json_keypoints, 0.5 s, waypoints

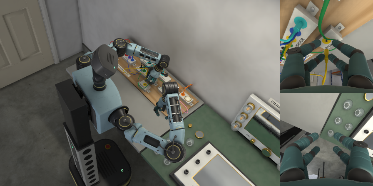R 317 -238 301, 0 0 -100, 58 -82 0, 31, tips 19 -24 131, 19 24 131, -19 24 131, -19 -24 131. L 499 145 94, -28 24 -93, -64 -77 0, 22, tips 19 19 131, 19 -19 131, -19 -11 129, -19 11 129. Base. Camera -298 -793 1500, 38 49 -79, 84 -54 7
{"right": {"points": [316.8, -237.8, 421.2, 302.0, -216.8, 301.2, 331.8, -258.7, 301.2], "thumb": [18.6, -24.1, 130.7], "index": [18.6, 23.5, 130.9], "middle": [-18.6, 23.9, 131.3], "ring": [-18.6, -23.8, 131.3]}, "left": {"points": [533.6, 115.4, 205.5, 485.9, 128.4, 94.2, 512.8, 160.6, 94.3], "thumb": [18.6, 19.1, 131.0], "index": [18.6, -19.1, 130.7], "middle": [-18.6, -10.8, 129.2], "ring": [-18.6, 11.4, 128.9]}, "base": [0.0, 0.0, 0.000]}

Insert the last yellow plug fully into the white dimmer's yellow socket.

{"right": {"index": [18.6, 23.6, 130.9], "middle": [-18.6, 24.1, 131.5], "ring": [-18.6, -24.2, 131.3]}, "left": {"points": [538.4, 112.1, 186.1, 488.8, 126.1, 75.7, 516.0, 158.5, 75.7], "thumb": [18.6, 19.4, 130.9], "index": [18.6, -19.4, 130.8], "middle": [-18.6, 5.2, 121.7], "ring": [-18.6, -4.7, 121.3]}, "base": [0.0, 0.2, 0.000]}
